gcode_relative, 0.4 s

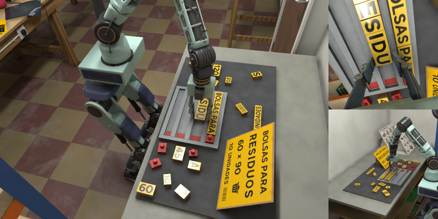R 447 -167 58, 1 -6 -100, 100 0 1, 50. Base. Camera 558 -835 869, -24 61 -75, 96 28 -8

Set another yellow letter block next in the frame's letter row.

G91 G1 X1.8 Y-64.0 Z29.1 A0.4 B-0.2 C-5.4 S55.8
